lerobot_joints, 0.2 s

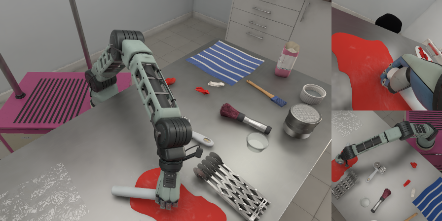R joints 46 40 -23 65 -7 47 39, 644 -805 20, 0 0 -100, -10 -100 0, 0, tips 12 36 101, 18 44 104, 3 41 104, -10 47 101, -23 49 92. Camera 626 -1106 697, -1 71 -71, 100 1 0
{"j1.pos": 46.5, "j2.pos": 39.7, "j3.pos": -23.2, "j4.pos": 64.8, "j5.pos": -7.4, "j6.pos": 46.9, "j7.pos": 38.6, "grip.pos": 0, "thumb_x.pos": 12.4, "thumb_y.pos": 35.8, "thumb_z.pos": 101.3, "index_x.pos": 17.8, "index_y.pos": 43.7, "index_z.pos": 104.1, "middle_x.pos": 3.3, "middle_y.pos": 41.2, "middle_z.pos": 103.7, "ring_x.pos": -10.2, "ring_y.pos": 46.8, "ring_z.pos": 101.0, "little_x.pos": -23.0, "little_y.pos": 48.7, "little_z.pos": 92.0}

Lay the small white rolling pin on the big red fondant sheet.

{"j1.pos": 46.5, "j2.pos": 39.6, "j3.pos": -23.1, "j4.pos": 64.7, "j5.pos": -7.4, "j6.pos": 47.1, "j7.pos": 38.6, "grip.pos": 0, "thumb_x.pos": 12.4, "thumb_y.pos": 33.8, "thumb_z.pos": 101.3, "index_x.pos": 17.8, "index_y.pos": 46.7, "index_z.pos": 104.1, "middle_x.pos": 3.3, "middle_y.pos": 45.2, "middle_z.pos": 103.7, "ring_x.pos": -10.3, "ring_y.pos": 49.8, "ring_z.pos": 101.0, "little_x.pos": -23.0, "little_y.pos": 50.4, "little_z.pos": 92.0}
